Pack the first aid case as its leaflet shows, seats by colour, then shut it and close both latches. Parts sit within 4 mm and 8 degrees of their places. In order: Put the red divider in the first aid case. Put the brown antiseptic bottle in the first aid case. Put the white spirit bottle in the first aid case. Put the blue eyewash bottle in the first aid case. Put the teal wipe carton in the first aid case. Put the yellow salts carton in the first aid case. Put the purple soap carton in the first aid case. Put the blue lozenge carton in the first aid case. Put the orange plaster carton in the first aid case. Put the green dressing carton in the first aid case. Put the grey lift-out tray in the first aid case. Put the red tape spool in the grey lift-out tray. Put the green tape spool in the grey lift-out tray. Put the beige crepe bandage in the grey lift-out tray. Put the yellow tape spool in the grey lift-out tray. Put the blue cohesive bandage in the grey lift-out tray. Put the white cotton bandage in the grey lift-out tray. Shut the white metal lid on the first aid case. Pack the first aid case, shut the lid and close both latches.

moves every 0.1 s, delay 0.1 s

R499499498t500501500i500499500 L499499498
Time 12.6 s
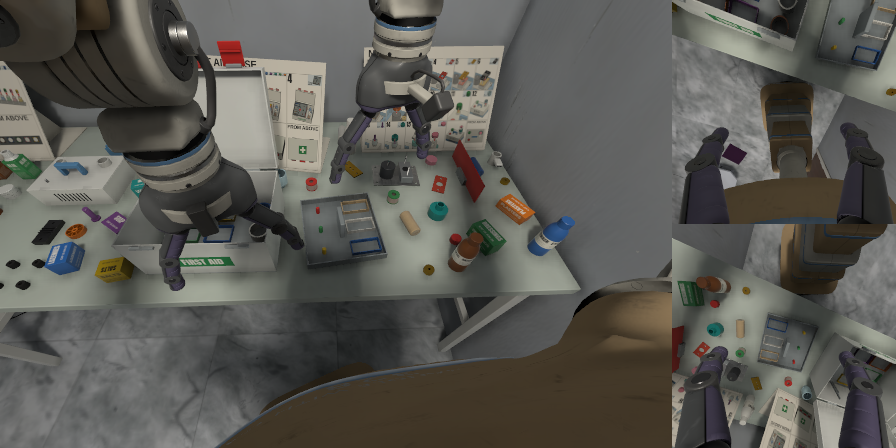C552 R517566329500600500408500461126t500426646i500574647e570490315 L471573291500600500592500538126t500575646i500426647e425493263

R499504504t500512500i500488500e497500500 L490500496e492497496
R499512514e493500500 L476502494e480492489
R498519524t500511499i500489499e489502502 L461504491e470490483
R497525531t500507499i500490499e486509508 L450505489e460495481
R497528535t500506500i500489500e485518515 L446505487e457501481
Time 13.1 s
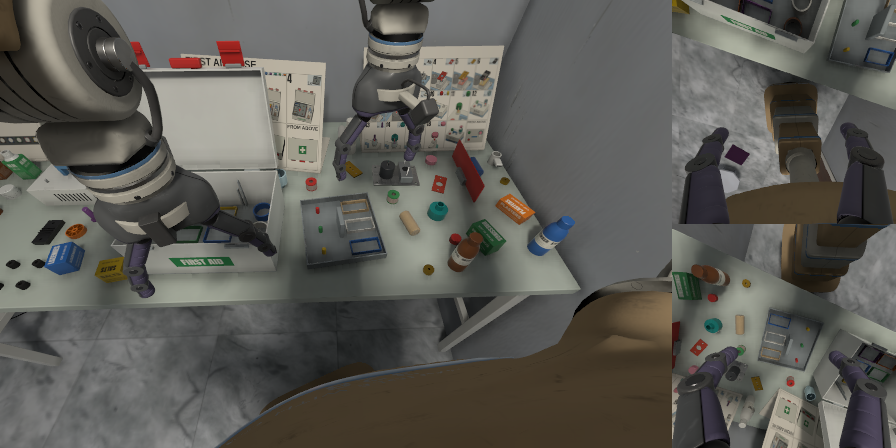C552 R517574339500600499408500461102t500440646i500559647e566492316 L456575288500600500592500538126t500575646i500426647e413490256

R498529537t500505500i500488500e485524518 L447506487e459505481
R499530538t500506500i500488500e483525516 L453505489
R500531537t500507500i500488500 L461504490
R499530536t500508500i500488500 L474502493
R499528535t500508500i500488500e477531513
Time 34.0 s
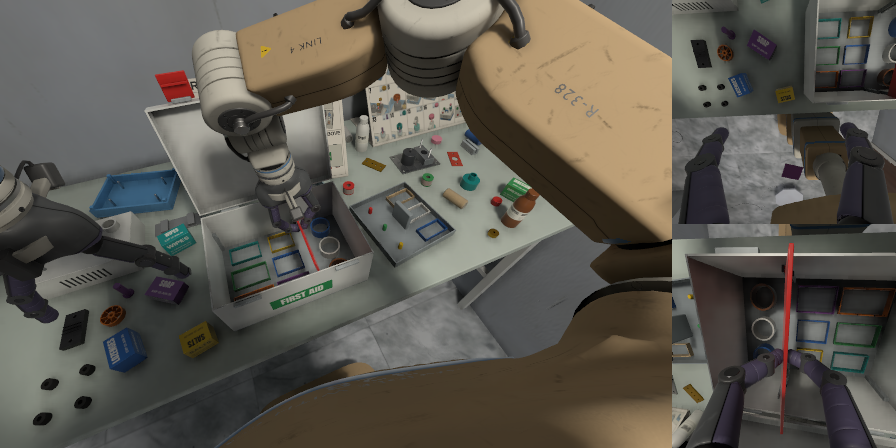C552 R483609331514599505409515462000t500494645i500507646e522519315 L434578283500600500592500538126t500575646i500426647e396493246

R504507499
R502506499
R502505499
R502502499
hold
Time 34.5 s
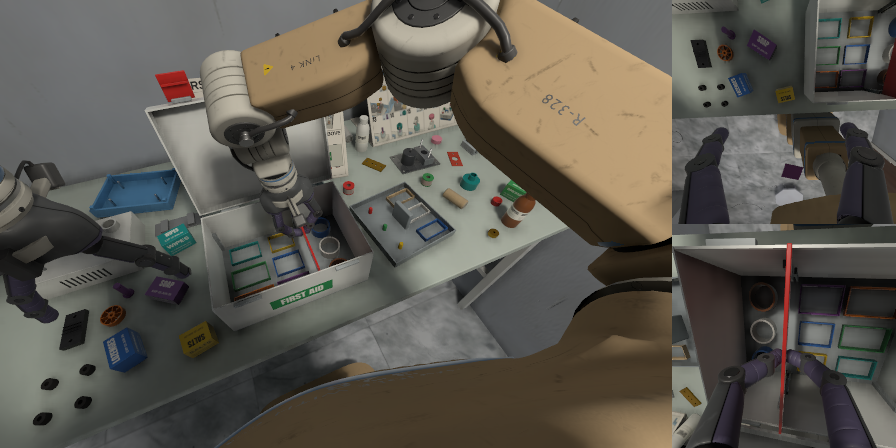C552 R484612332515599505409515462000t500493645i500507646e522521316 L434578283500600500592500538126t500575646i500426647e396493246

hold
R502501499
R502502499
R502502499
R503502499
hold
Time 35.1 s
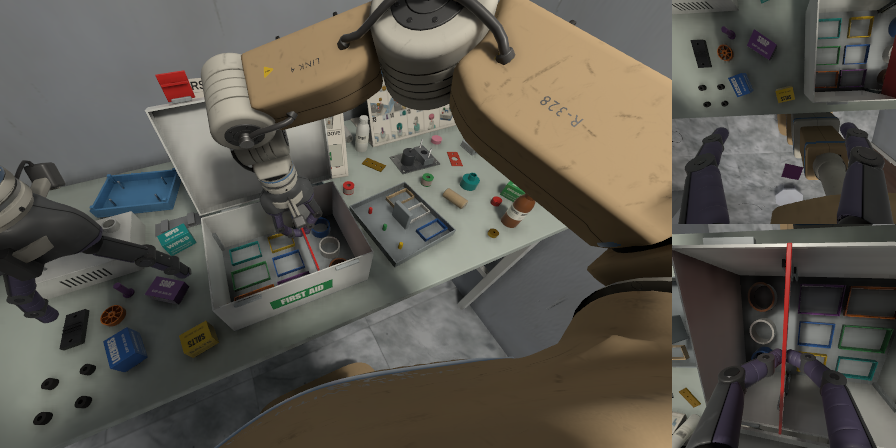C552 R483613332514599505409515462000t500493645i500507645e522522316 L434578283500600500592500538126t500575646i500426647e396493247

hold
R501501498498500504500
R499499498497501508500
R498499497496500510500
R498499497496500510500
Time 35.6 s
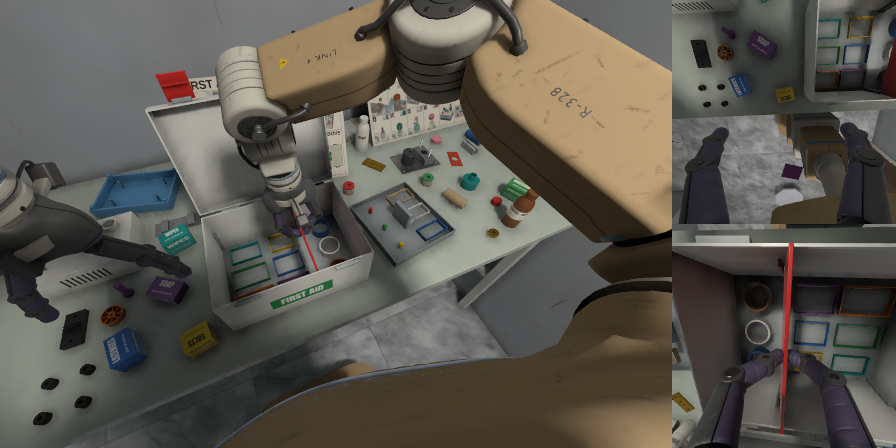C552 R482613331505600501408506462000t500493645i500507646e528521320 L434578283500600500592500538126t500575646i500426647e396493246

R499499497497500506500
hold
R500500498
R500501498
R503501499
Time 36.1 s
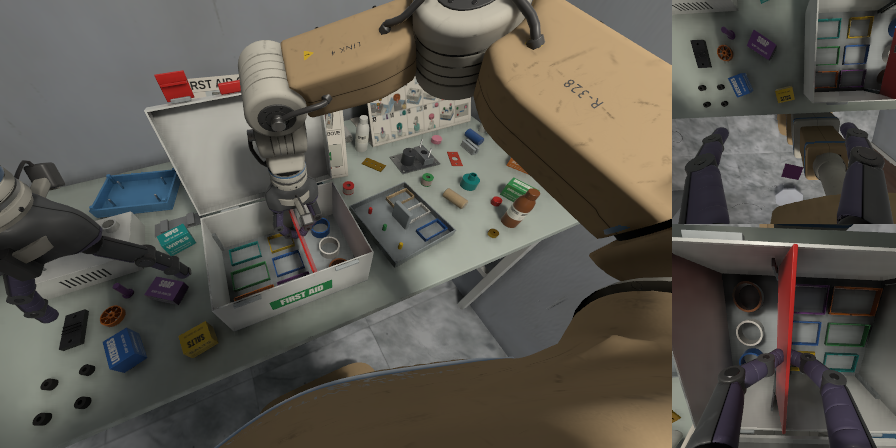C552 R482613331500600499408500462000t500494645i500508646e531522322 L434578283500600500592500538126t500575646i500426647e396493246

R506501500
R507502501
R507502501
R505500500
hold
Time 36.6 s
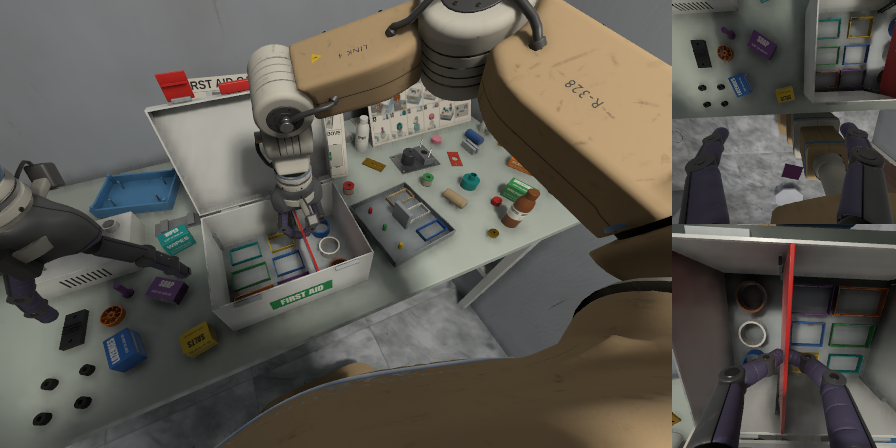C552 R484614332500600499408500462000t500494645i500508646e533523323 L434578283500600500592500538126t500575646i500426647e396493246

hold
R502506498
R501515498e496509500
R501520498e495512500
R501520499e495514500
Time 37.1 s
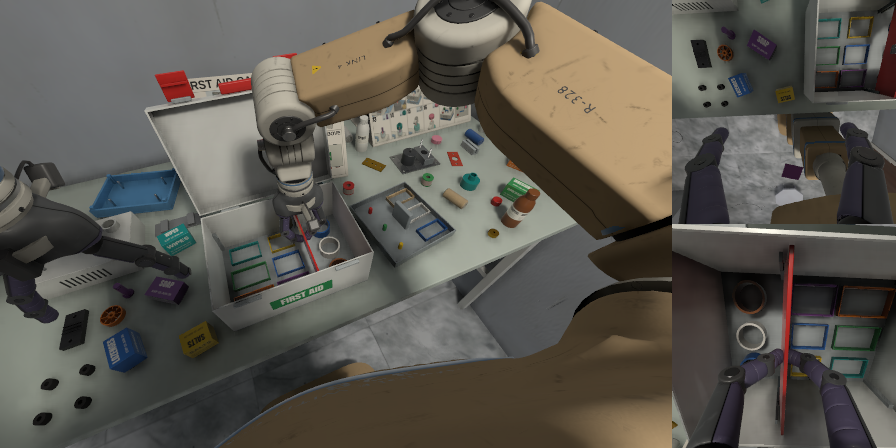C552 R484620331500600499408500462000t500494645i500507646e532526323 L434578283500600500592500538126t500575646i500426647e396493246

R502518498e496512500
R502515498e497511500
R501512498
R501509499
R501504499
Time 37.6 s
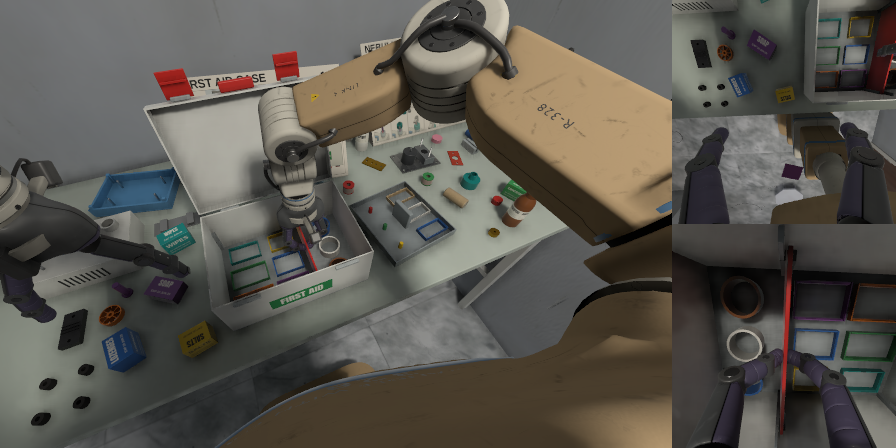C552 R484627332500600499408500462000t500493645i500507646e531530324 L434577283500600500592500538126t500575646i500426647e396492246

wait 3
Rt500511495i500481490
Rt500501500i500499500
Rt500498500i500502500
Rt500496500i500504500
Rt500490499i500510499
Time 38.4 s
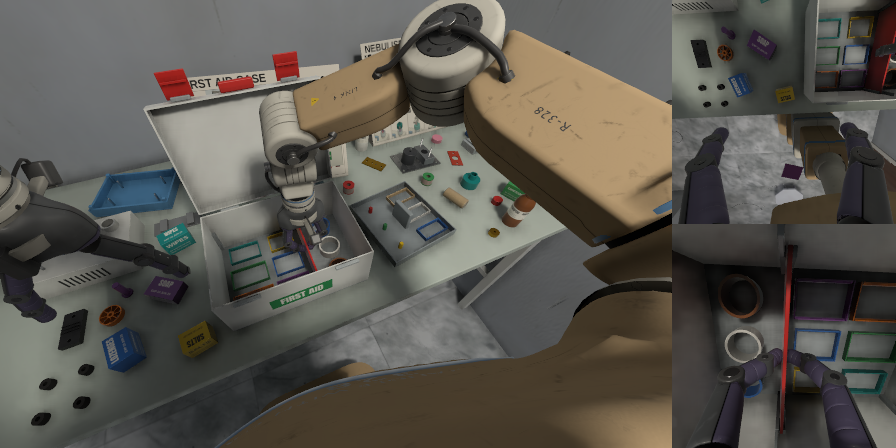C552 R484628331500600499408500462002t500491646i500509647e531530324 L434577283500600500592500538126t500575646i500426647e396492246

Rt500489500i500511500
Rt500493500i500507500
hold
hold
R501499499
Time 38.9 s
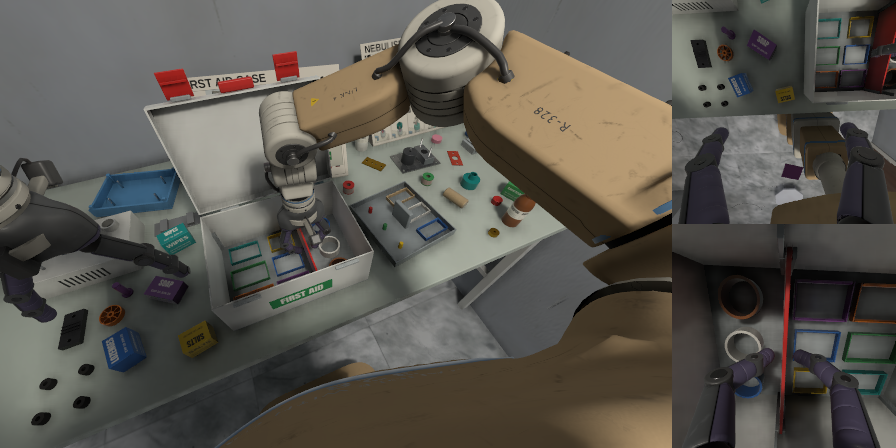C552 R484628331500600499408500462021t500481646i500519646e531530324 L434577283500600500592500538126t500575646i500426647e396492246

hold
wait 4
R500499500
hold
R501498499
hold
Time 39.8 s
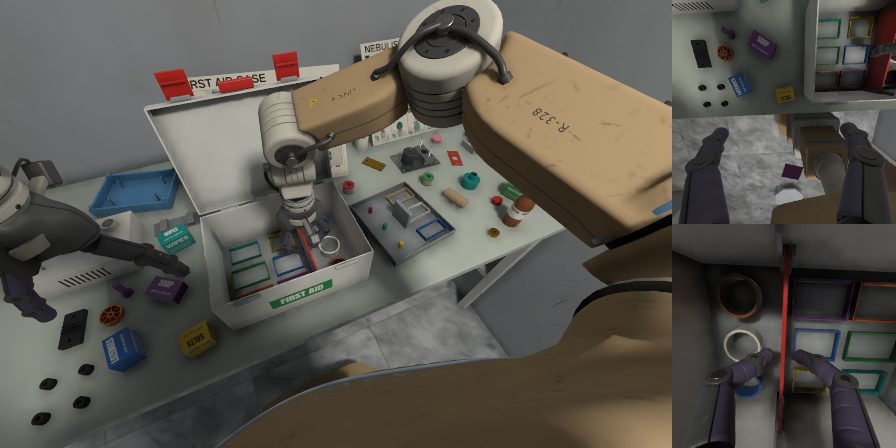C552 R484628332500600499408500462021t500481646i500519646e531530324 L434577283500600500592500538126t500575646i500426647e396492246

R501496499
R501485499
R500471499499500500500
R500459499
R502451500
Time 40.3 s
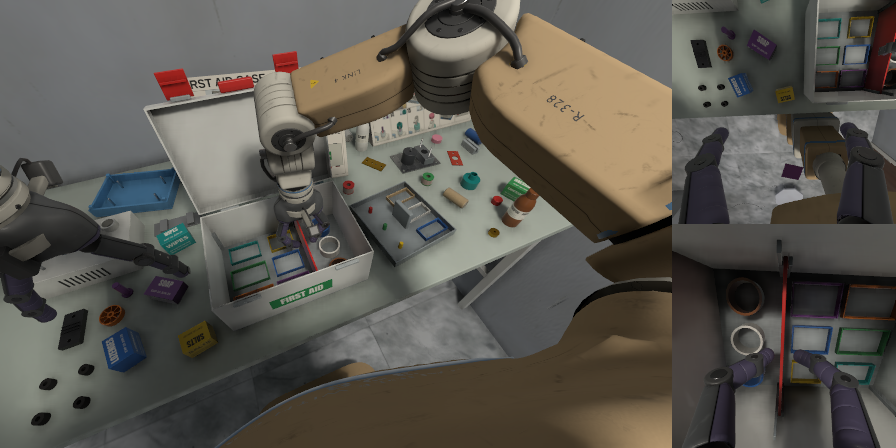C552 R483617332500600498408499462021t500481646i500519646e532524323 L434577283500600500592500538126t500575646i500426647e396492246

R510448501500498500500
R519452502500497500500
R534468504500495500500e532475505
R546486506500493500500e541485509
R552496507500492500500e545492509
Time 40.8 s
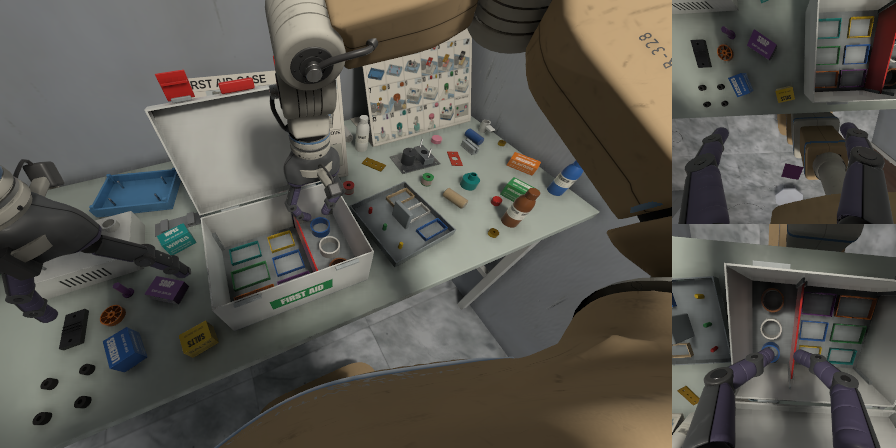C552 R496599334499600499411499455021t500481646i500519646e547511325 L434578283500600500592500538126t500575646i500426647e396493247

R552501507500492499500
R543501506500493499500
R534501504500495500500
R518500501500497500500
hold
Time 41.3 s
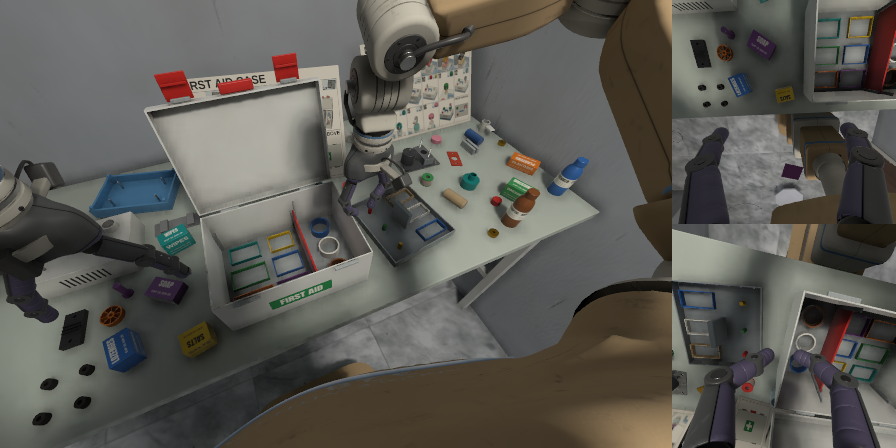C552 R515600337499600499416499446021t500481646i500519646e566510327 L434578283500600500592500538126t500575646i500426647e395493246

R501499499500500499500
R500499499
hold
B499496500
B498489500
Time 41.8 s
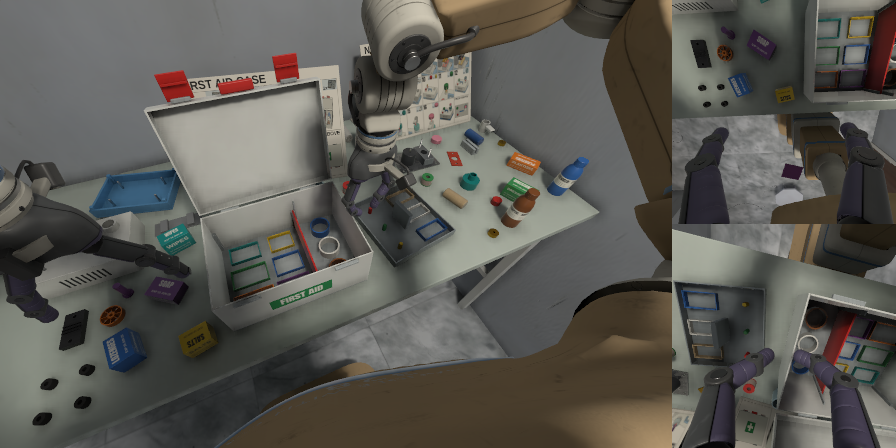C552 R516600337500600499416500446021t500481646i500519646e566510327 L434578283500600500592500538126t500575646i500426647e396493246

B497480500
B496472500
B494464501
B493459501
B492452500
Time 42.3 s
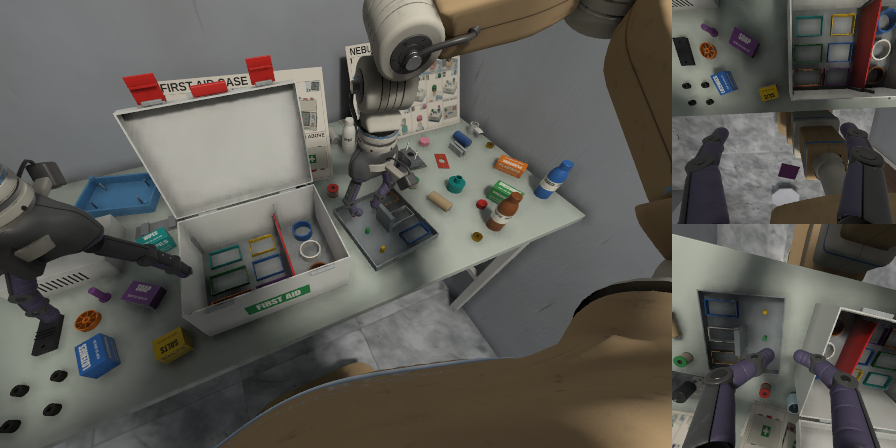C552 R516600337500600499416499446021t500481646i500519646e566510327 L434578283500600500592500538126t500575646i500426647e396493246

B491446500
B490441500
B490438500
B490436501
B489435501
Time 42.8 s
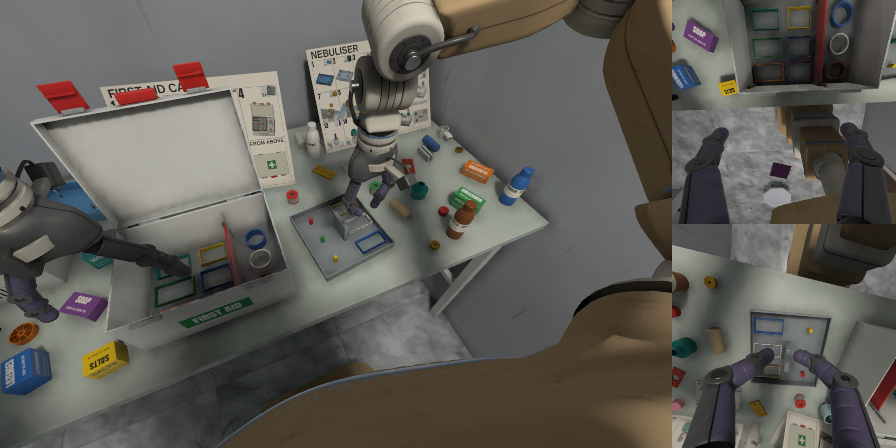C552 R516600337500600499416499446021t500481646i500519646e565510327 L434578283500600500592500538126t500575646i500426647e395493246

B489435500
B489435500
B489437501
B490440501
B491444500
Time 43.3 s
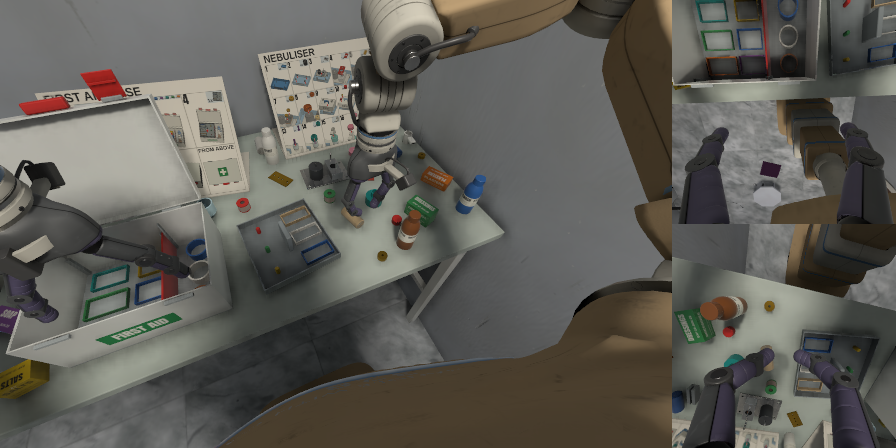C552 R516600337500600499416499446021t500481646i500519646e565510327 L433578283500600500592500538126t500575646i500426647e395493246

B492450500
B493456500
B494462500
B495469500
B496478500
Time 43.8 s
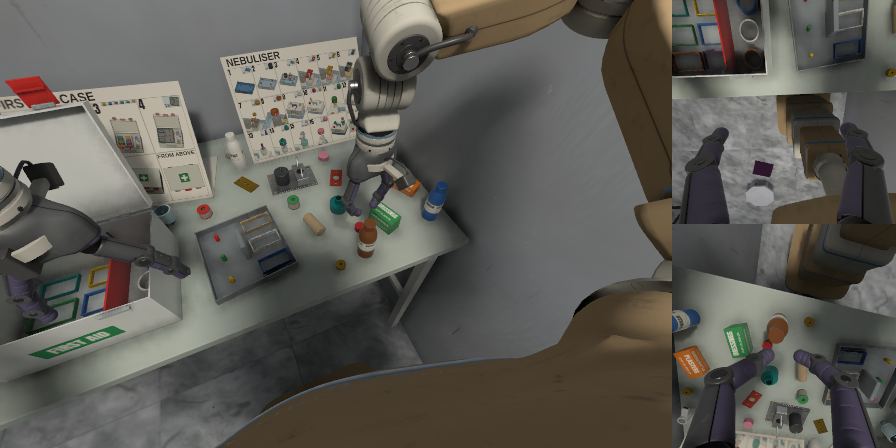C552 R515600337500600499416499446021t500481646i500519646e564510327 L433578283500600500592500538126t500575646i500426647e394493246

B497486500
B499494501
hold
hold
hold
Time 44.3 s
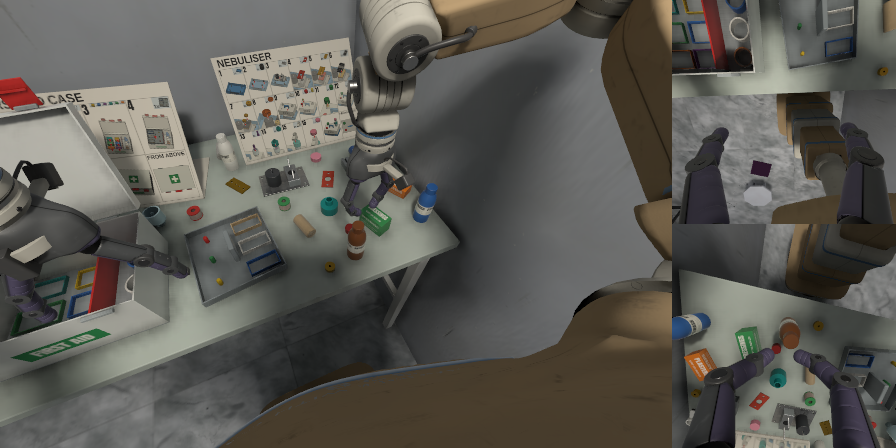C552 R516600337500600499416500446021t500481646i500519646e565510327 L433578283500600500592500538126t500575646i500426647e395493246

hold
hold
hold
hold
R495503496t500487500i500513500
R491506494501500500500
